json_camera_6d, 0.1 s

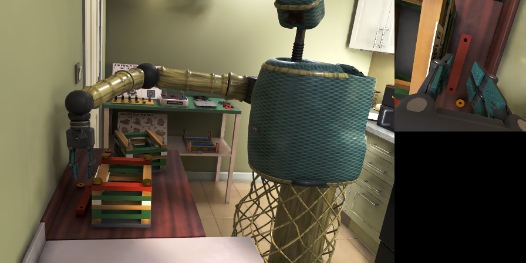R -384 136 1173, 1 99 12, -100 2 -9, 39. Base. Camera 626, 9 -95 -29
{"arm": {"position": [-0.384, 0.136, 1.173], "rotation": [0.096, 0.123, -0.988, -0.995, 0.025, -0.093], "gripper": 0.039}, "base": [0.000, 0.000, 0.000]}

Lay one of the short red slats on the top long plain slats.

{"arm": {"position": [-0.385, 0.165, 1.182], "rotation": [0.096, 0.123, -0.988, -0.995, 0.025, -0.093], "gripper": 0.039}, "base": [0.000, 0.000, 0.000]}
